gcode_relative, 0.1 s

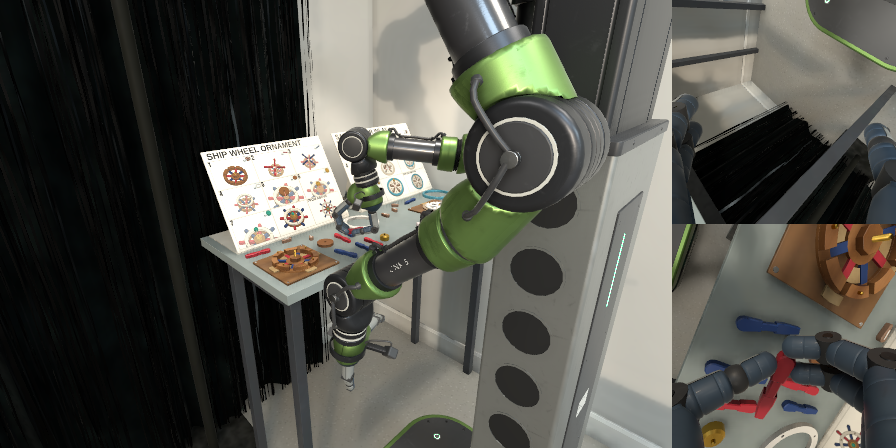R 388 -28 861, 34 21 -92, 75 52 40, 6, tips 0 -14 128, 12 8 130, -12 11 131. L 177 138 709, 34 -60 -72, -17 71 -68, 126, tips 0 75 145, 12 -74 147, -12 -74 147. Base. Camera -269 586 1225, 71 -62 -35, -67 -74 -4

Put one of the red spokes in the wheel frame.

T1 G91 G1 X-2.3 Y12.0 Z-0.4 A-2.2 B-1.0 C6.6 S2.6
